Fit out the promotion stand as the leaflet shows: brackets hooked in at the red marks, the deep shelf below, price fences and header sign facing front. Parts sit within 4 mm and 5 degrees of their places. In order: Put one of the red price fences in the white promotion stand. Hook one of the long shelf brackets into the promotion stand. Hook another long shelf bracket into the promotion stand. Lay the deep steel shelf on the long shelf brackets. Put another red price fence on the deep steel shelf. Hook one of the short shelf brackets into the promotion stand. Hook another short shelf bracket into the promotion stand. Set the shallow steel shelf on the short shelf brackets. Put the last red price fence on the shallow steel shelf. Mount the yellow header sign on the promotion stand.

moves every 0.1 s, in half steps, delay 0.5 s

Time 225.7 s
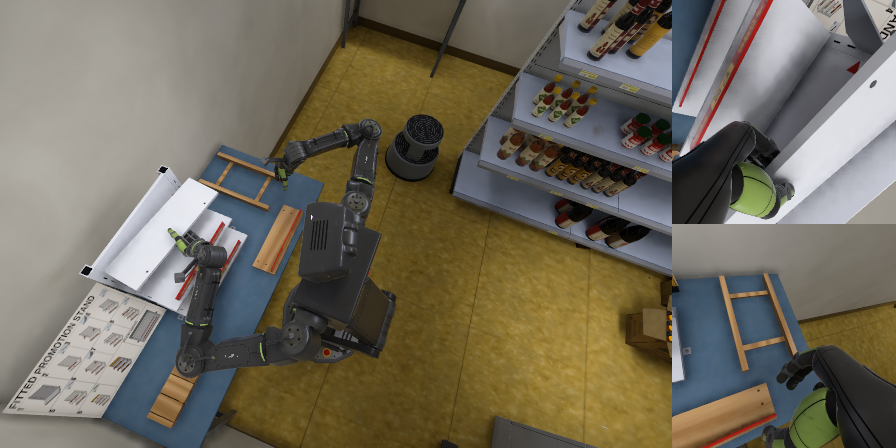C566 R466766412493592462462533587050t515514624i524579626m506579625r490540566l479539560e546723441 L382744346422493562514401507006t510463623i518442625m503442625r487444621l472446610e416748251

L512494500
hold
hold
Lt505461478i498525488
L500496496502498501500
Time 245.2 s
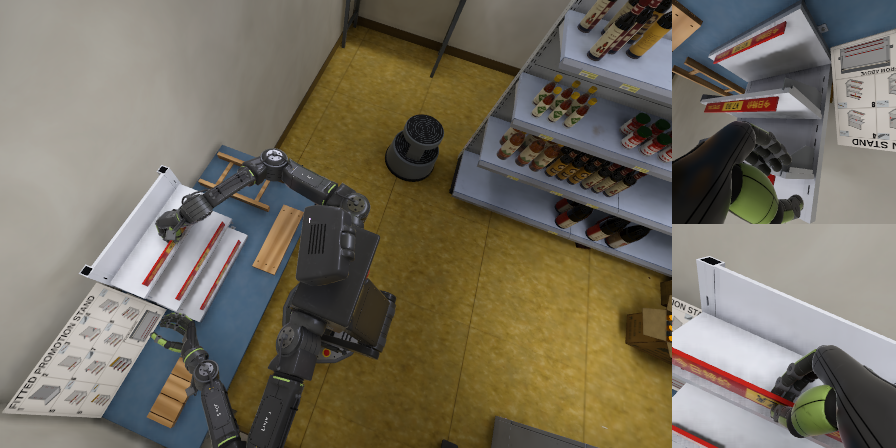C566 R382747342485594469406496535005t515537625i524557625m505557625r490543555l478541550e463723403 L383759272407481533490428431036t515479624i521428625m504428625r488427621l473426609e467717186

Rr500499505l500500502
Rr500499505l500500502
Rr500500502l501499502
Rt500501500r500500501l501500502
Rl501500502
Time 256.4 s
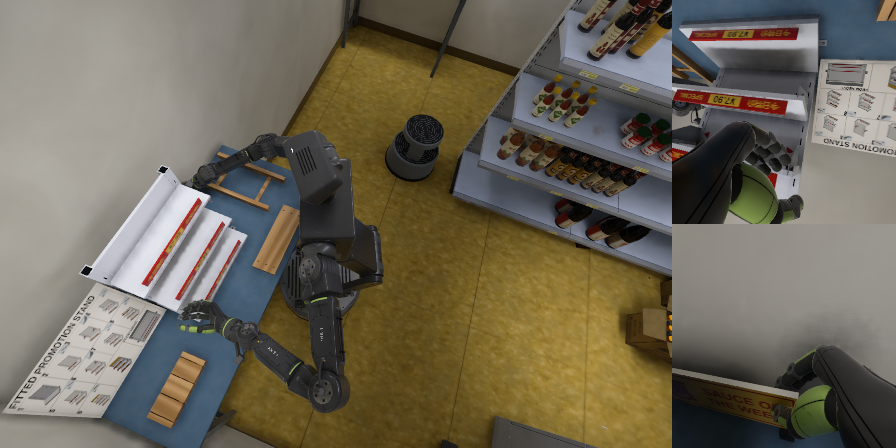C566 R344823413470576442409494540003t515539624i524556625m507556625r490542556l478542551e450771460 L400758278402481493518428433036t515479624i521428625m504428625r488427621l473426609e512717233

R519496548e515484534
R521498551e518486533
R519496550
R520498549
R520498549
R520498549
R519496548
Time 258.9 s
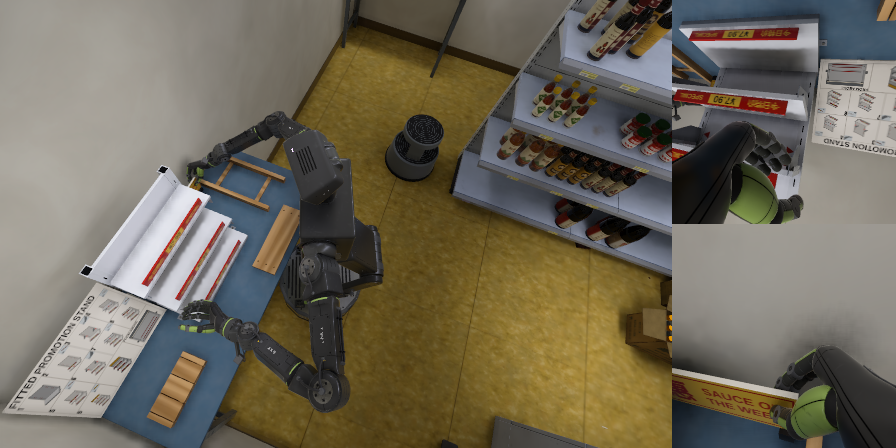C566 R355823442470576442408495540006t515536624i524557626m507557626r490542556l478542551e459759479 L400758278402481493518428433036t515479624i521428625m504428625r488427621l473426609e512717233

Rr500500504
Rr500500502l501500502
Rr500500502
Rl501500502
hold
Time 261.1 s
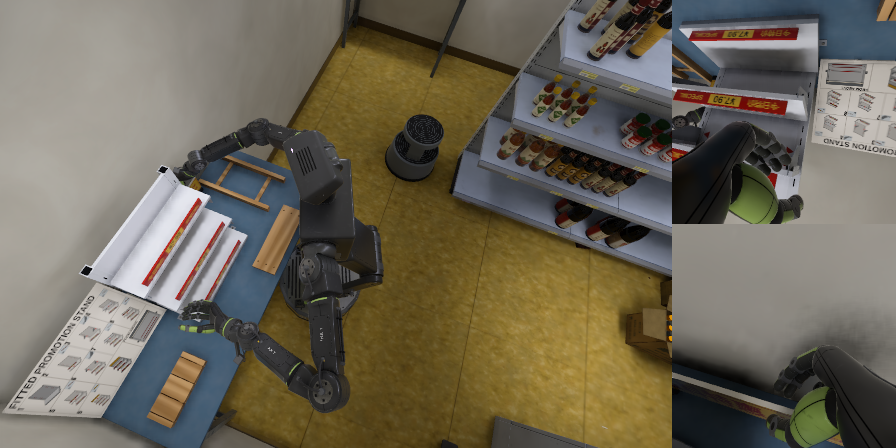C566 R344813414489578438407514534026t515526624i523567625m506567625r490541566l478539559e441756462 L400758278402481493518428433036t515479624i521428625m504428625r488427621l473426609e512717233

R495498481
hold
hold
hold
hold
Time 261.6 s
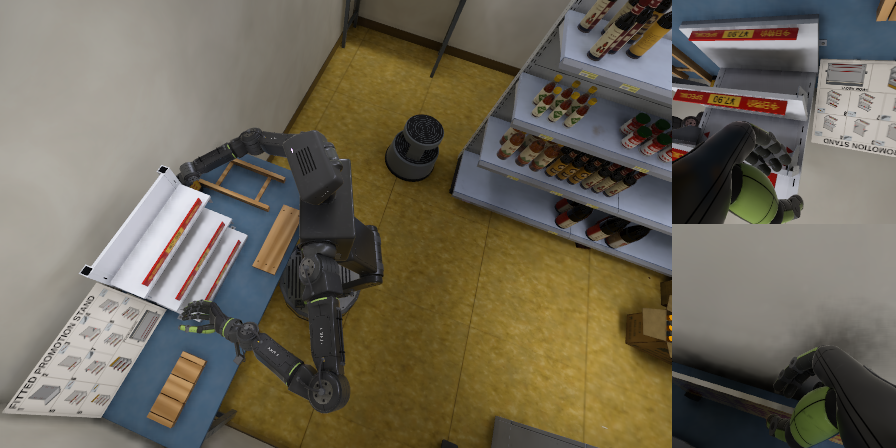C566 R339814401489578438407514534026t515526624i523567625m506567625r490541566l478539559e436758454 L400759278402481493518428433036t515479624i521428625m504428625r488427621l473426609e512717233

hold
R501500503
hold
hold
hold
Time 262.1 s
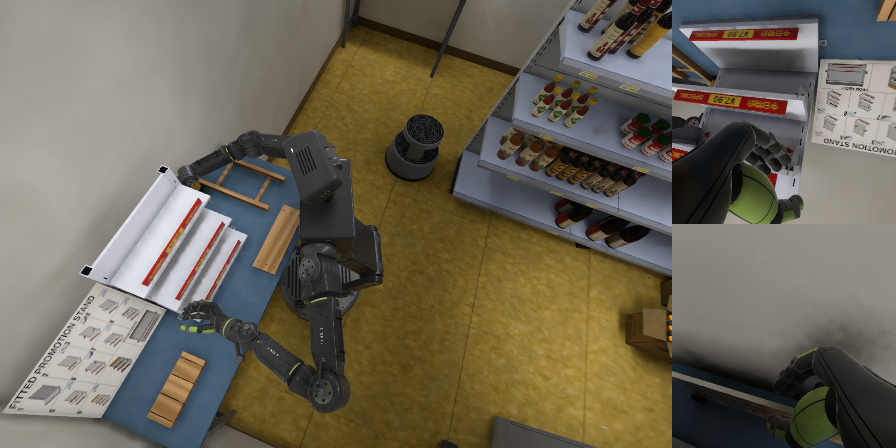C566 R339814398489578438407514534026t515526624i523567625m506567625r490541566l478539559e435758451 L400758278402481493518428433036t515479624i521428625m504428625r488427621l473426609e512717233

R504508500
R504516500
R504522500
R502520501
R503520502
R503516502
R504514500
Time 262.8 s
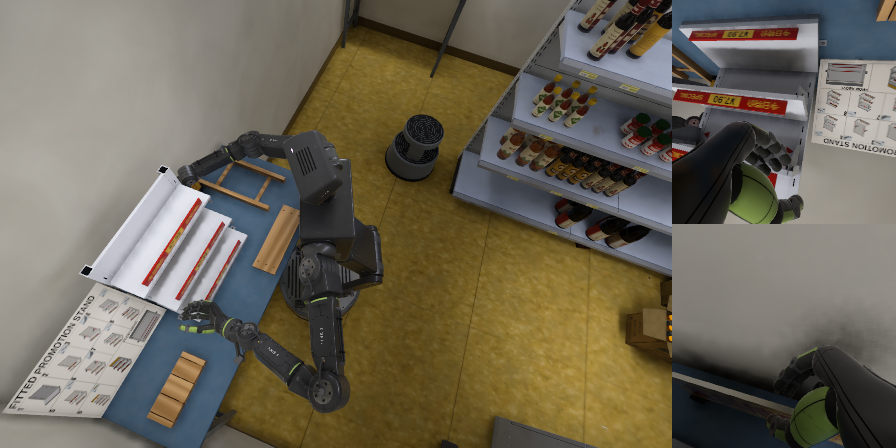C566 R339816399489578438407514534026t515526624i523567625m506567625r490541566l478539559e435759451 L400758278402481493518428433036t515479624i521428625m504428625r488427621l473426609e512717233

hold
hold
Rt500505500i500495500m500495500
hold
Rt500501500i500495500m500495500
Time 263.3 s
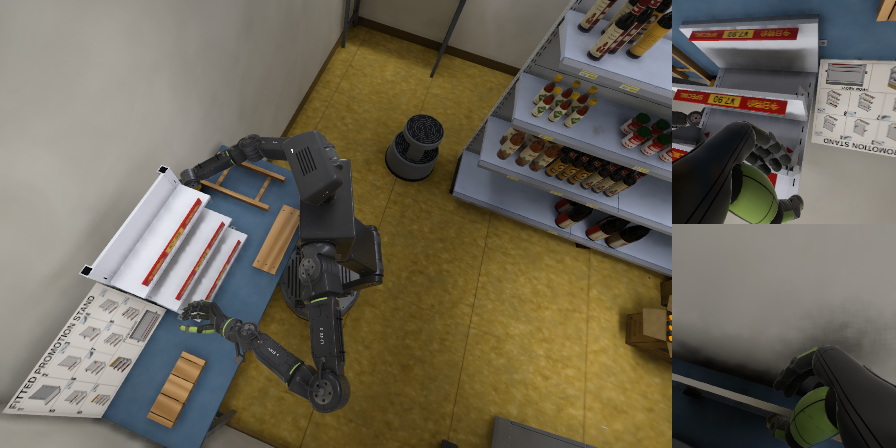C566 R339821398489578438407514534026t515526624i523567625m506567625r490541566l479539559e435761448 L400758278402481493518428433036t515479624i521428625m504428625r488427621l473426609e512717233

Rt500499500i500495500m500495500
Ri500495500m500495500
Ri500494500m500495500
Ri500494500m500495500
Ri500494500m500495500
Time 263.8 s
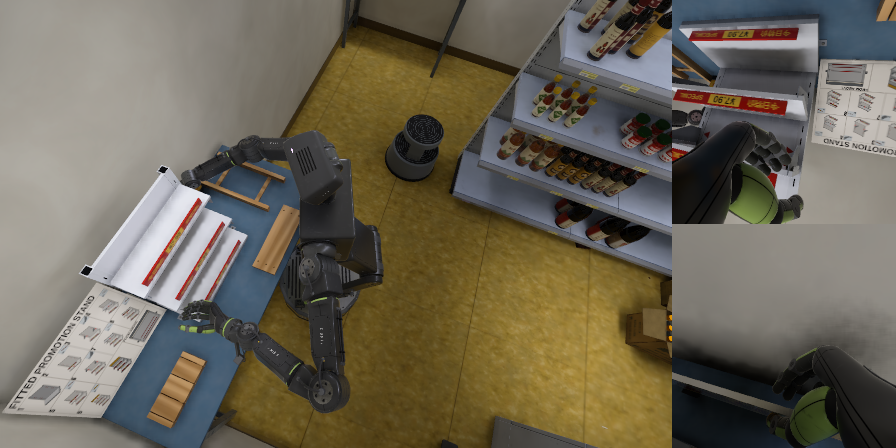C566 R339821398489578438407514534020t515528625i523563625m506563625r490541566l478539559e435761448 L400759278402481493518428433036t515479624i521428625m504428625r488427621l473426609e512717233

Ri500495500m500494500
Rt500507499i500498499m500498499
Rt501514497i499495498m500496498r500500498l500500499
Rt500504499i500498499m500499499r500499500l501500500
Rt501509498i499495499m500495498r500500499l501500499
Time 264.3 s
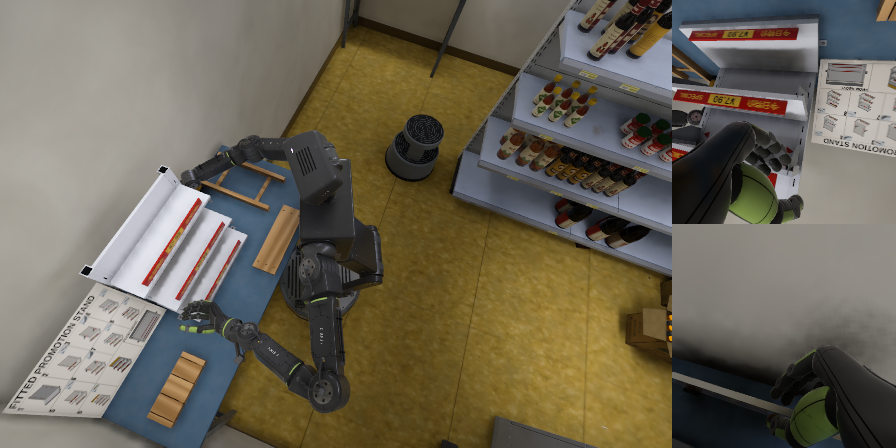C566 R339821398489578438407514534014t515526625i524555626m506556626r490541566l478539559e435761448 L400758278402481493518428433036t515479624i521428625m504428625r488427621l473426609e512717233

Rt501516495i498492497m499491496r500500497l500500497
Rt502522493i497490496m499490495l500500497
Rr500500497
Rt502523492i497491496m499490495r500500497l501501498
Rl501501498
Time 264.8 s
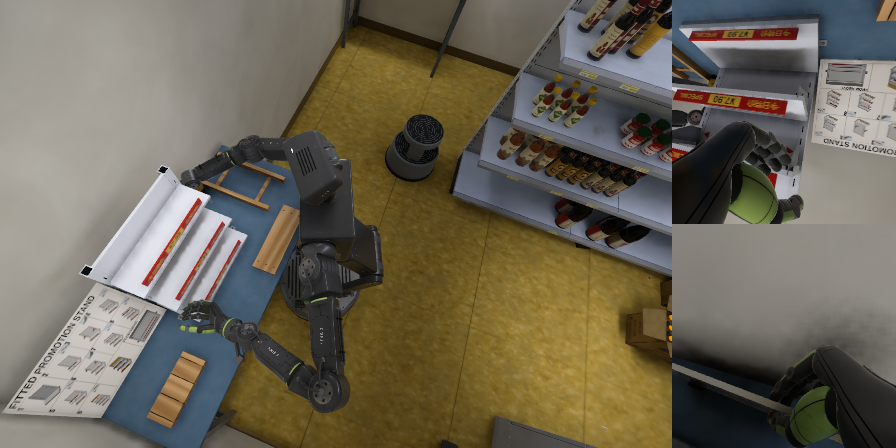C566 R339821398489578438407514534006t515530624i524550625m507552625r490540565l479539559e435761448 L400758278402481493518428433036t515479624i521428625m504428625r488427621l473426609e512717233

Rr500500497l501501498
R502496504l500500498
R502486504500502500500r500501497l500500498
R501472503e496484511
R501454503500500500500
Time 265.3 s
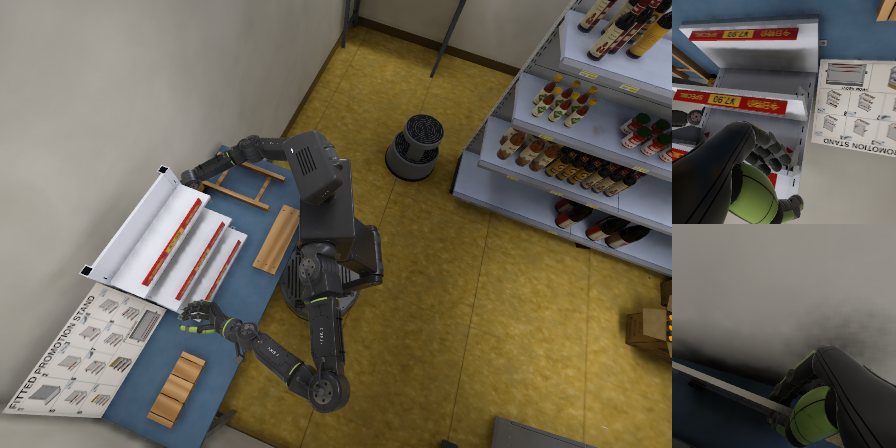C566 R339821398489578438407514534003t515531624i523548625m508549624r490541561l479540555e435761448 L400758278402481493518428433036t515479624i521428625m504428625r488427621l473426609e512717233

R503444506i498490496r500501498l500501499
R505438507
R508436514
R516442528500502504500
R522450543502502508500t503521493m497489494r499501499
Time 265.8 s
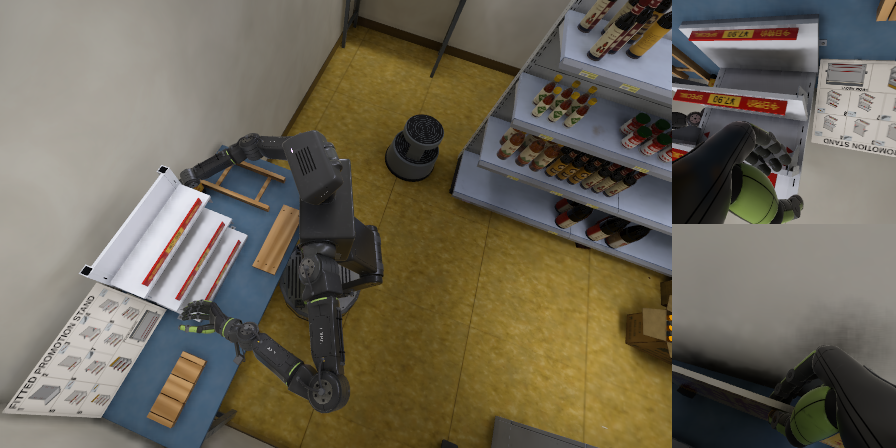C566 R339817399489578439407514535003t515531624i523549625m508550625r490542558l479541552e435758451 L400759278402481493518428433036t515479624i521428625m504428625r488427621l473426609e512717233

R527454550504502509500
R529456549504502509500e531478555
R531458546505502512500
R530460540504504516500
R526466531504504516500
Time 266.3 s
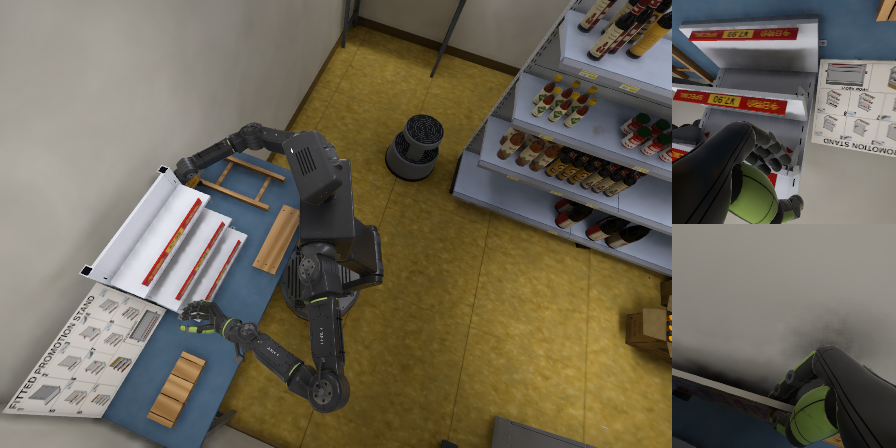C566 R342802404486578440407511536003t515531624i524548625m508550625r490543556l478542551e438753462 L400759278402481493518428433036t515479624i521428625m504428625r488427621l473426609e512717233

R522474522505502512500
R512484511503500506500
R507494504501500503500
R502498501
hold
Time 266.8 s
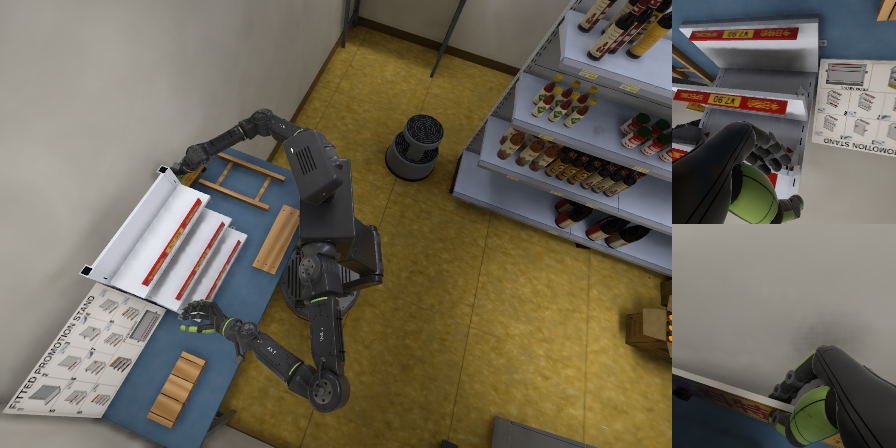C566 R348792416474579444408497539003t515531624i524548625m508549625r489543556l478542551e448750475 L400758278402481493518428433036t515479624i521428625m504428625r488427621l473426609e512717233

R502494501
R502476501
R502452501
R499426497
R496408491501500498500
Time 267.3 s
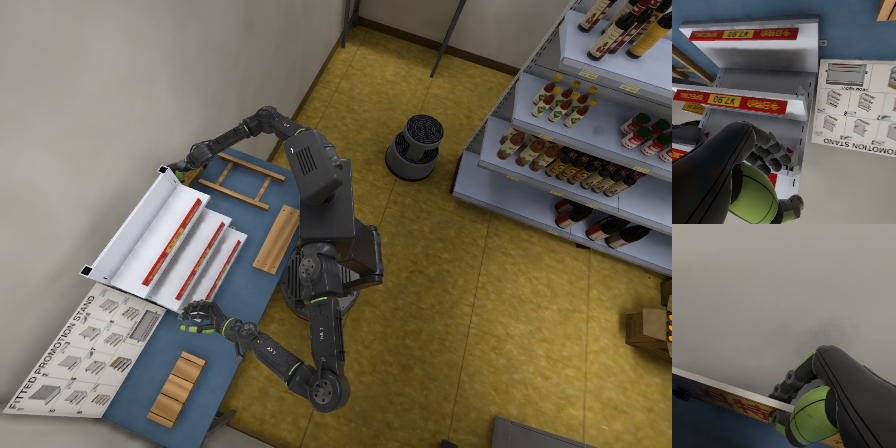C566 R350790417471578445408494539003t515531624i524548625m508549625r489543556l478542551e450750477 L400759278402481493518428433036t515479624i521428625m504428625r488427621l473426609e512717233

R488400472500498496500t504521493m497489493e470454487
R481400452499496495500
R479404444500496493500
R479402440501496494500m502493497
R484404440501496494500t501522493m503495498
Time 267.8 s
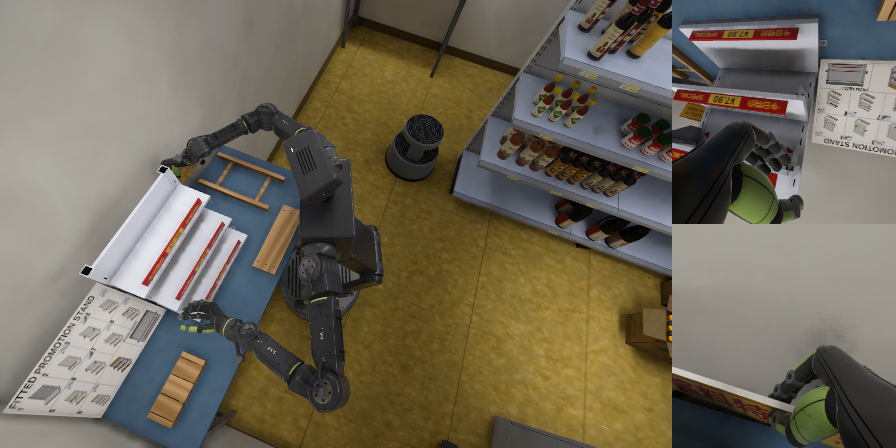C566 R349776416471579445408494540003t515531624i524548625m508549625r489543556l478542551e448745477 L400758278402481493518428433036t515479624i521428625m504428625r488427621l473426609e512717233

R489404438500498496500
R497406438500500496500i496489495m501493496
R500406436500500496500t501520493m500490494e469444443
R505408436500500496500e473440443
R510408434499502497500e475442439
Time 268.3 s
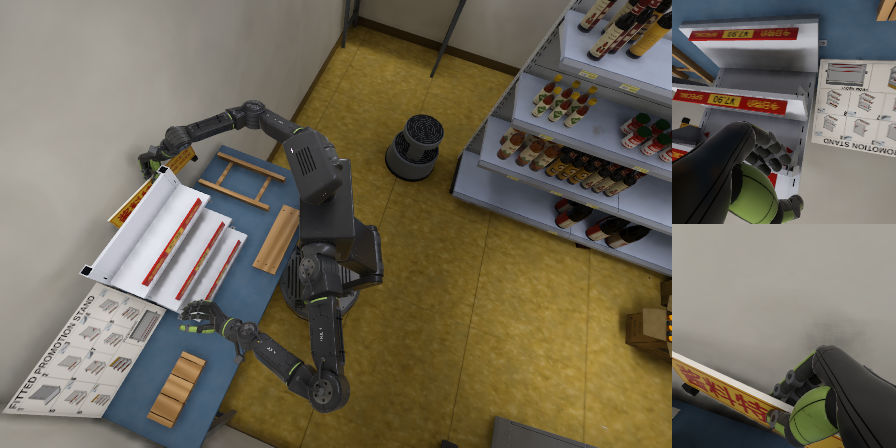C566 R344751401478580444407500536003t517531624i524549625m504548625r489543556l478542551e436733466 L400759278402482493518428433036t515479624i521428625m504428625r488427621l473426609e512717233

R516412433499502497500e478446434
R517410431499502497500e484440431
R519416430500500496500
R522416430498500496500
R523424432498502496500
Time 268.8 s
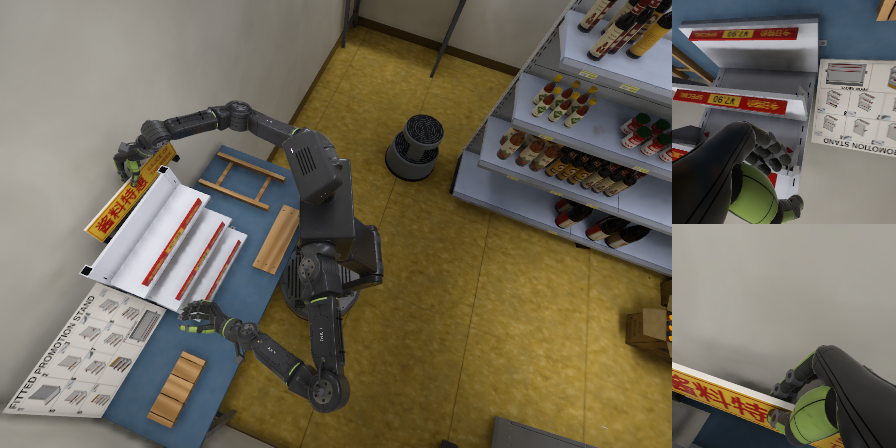C566 R344730386482581444407503536003t517532624i524549625m508549625r489543556l478542551e428721454 L400759278402481493518428433036t515479624i521428625m504428625r488427621l473426609e512717233

R523436437499502497500
R519462451
R514486469498500499500
R507498488
hold
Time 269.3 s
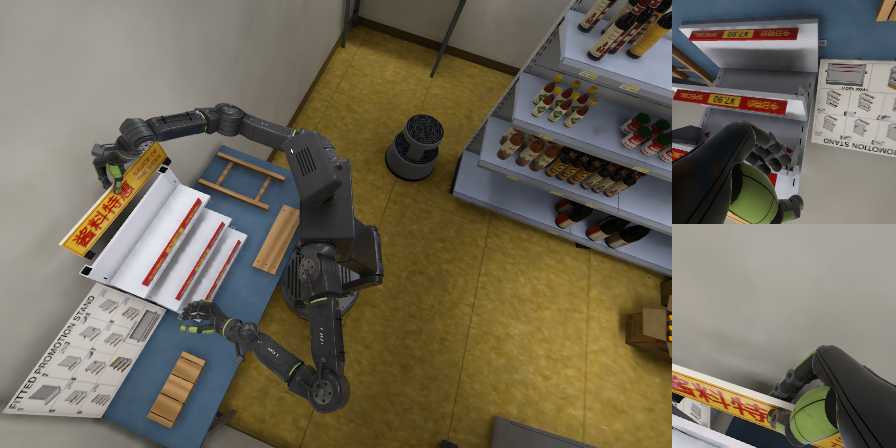C566 R348707366484581444407507537003t517532624i524549625m508549625r489543556l478542551e425706436 L400759278402481493518428433036t515479624i521428625m504428625r488427621l473426609e512717233

R502498504500500500500
hold
hold
R503496502
hold
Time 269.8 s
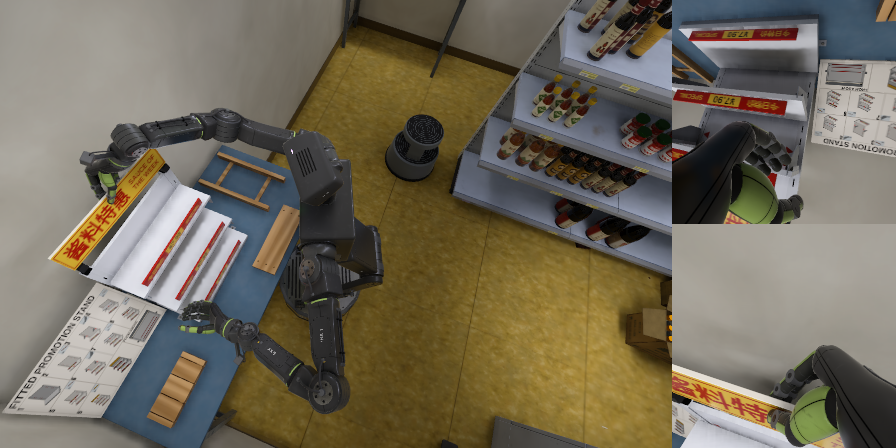C566 R351701356485581444408509537003t516531624i524549625m508549625r489543556l478542551e425700424 L400759278402481493518428433036t515479624i521428625m504428625r488427621l473426609e512718233

hold
R504496505
hold
Rt501520493m497489494
R502496504
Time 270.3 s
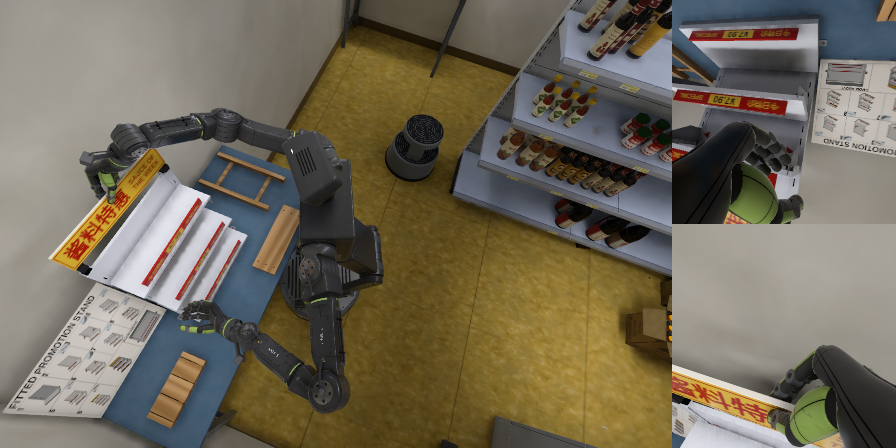C566 R351701356485581444408509537003t516531624i524549625m508549625r489543556l478542551e425700424 L400759278402481493518428433036t515479624i521428625m504428625r488427621l473426609e512717233

hold
R503492502m501492495
R503488499502500501500
R503486499505500503500
R502492497506500506500
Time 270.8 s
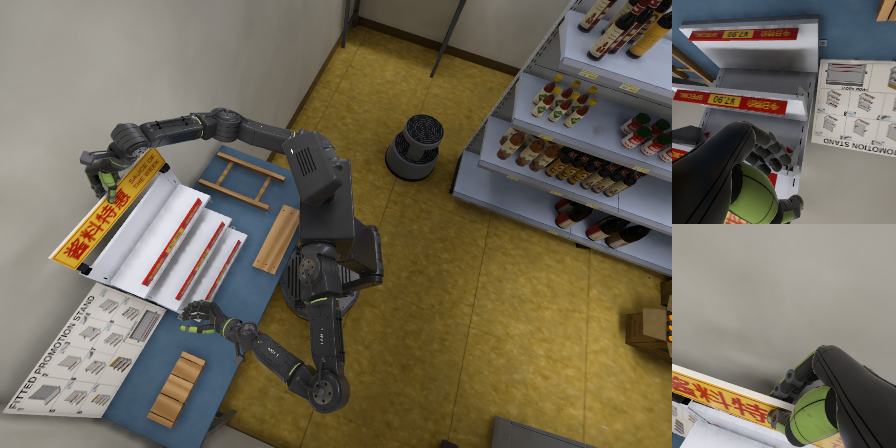C566 R352701356485581444408509537003t516531624i524549625m505549625r489543556l478542551e425700424 L400759278402481493518428433036t515479624i521428625m504428625r488427621l473426609e512717233

R502496497506500506500
R502500497506500506500
R501498498506500506500
R501498498504498505500
R503498499503498502500t501521493m500491495
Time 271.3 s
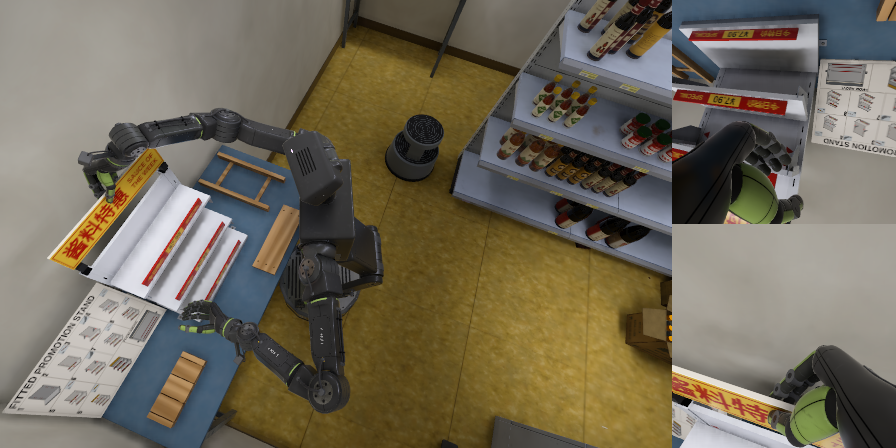C566 R351700355484583446407506537003t515531624i524549625m505549625r489543556l478542551e426698423 L400759278402481493518428433036t515479624i521428625m504428625r488427621l473426609e512717233

R504498500502500501500
hold
hold
hold
R502506504499500497500
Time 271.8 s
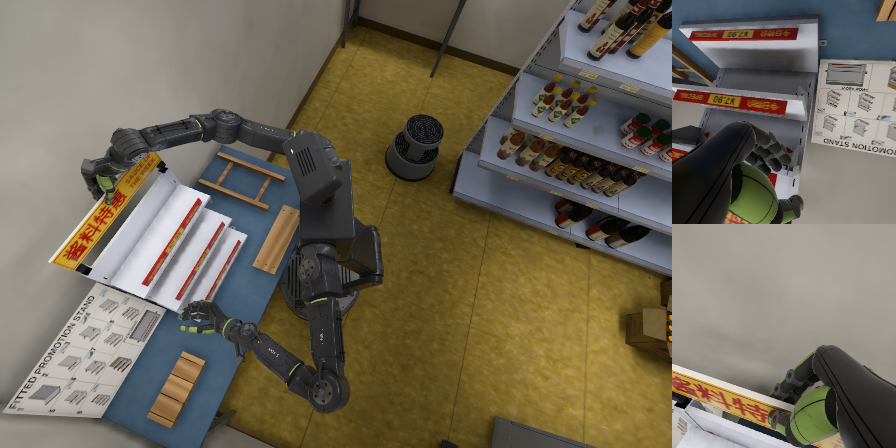C566 R351700354481584450407501536003t515531624i524549625m505549625r489543556l478542551e426698421 L400759278402481493518428433036t515479624i521428625m504428625r488427621l473426609e512717233

R501514503
R501510503499500497500
hold
hold
hold
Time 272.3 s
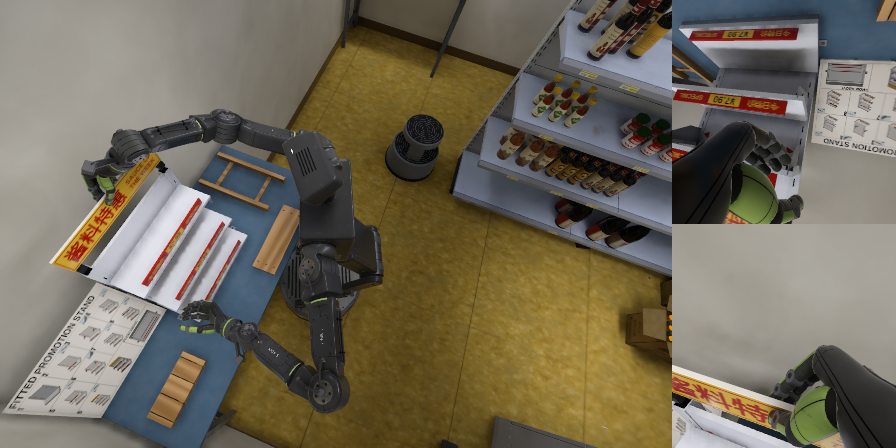C566 R351701354481585450407501537003t515531624i524549625m505549625r489543556l478542551e426698421 L400759278402481493518428433036t515479624i521428625m504428625r488427621l473426609e512717233

hold
R502498504497500501500
hold
R502502504498500499500t500520493i496489495
R503504502
R503508502
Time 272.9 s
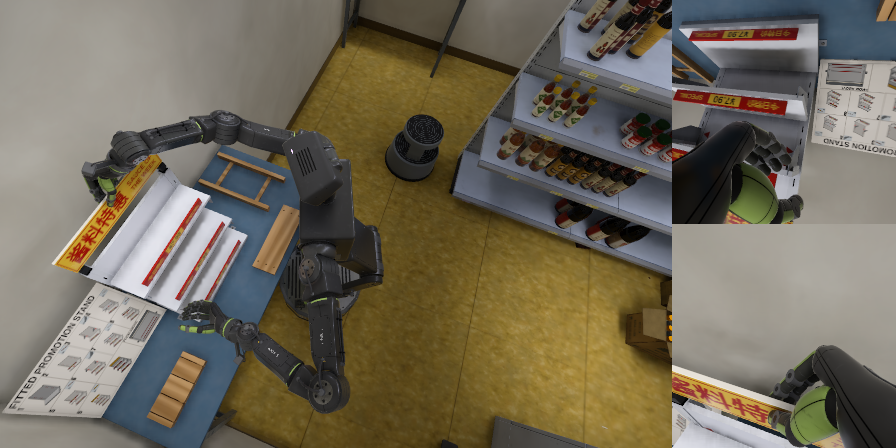C566 R351702354482585450407502537003t515531624i524549625m505549625r489543556l478542551e425699421 L400759278402481493518428433036t515479624i521428625m504428625r488427621l473426609e512717233

R503508502
R502510504
R502510504e500502504
R503510506
R503510506
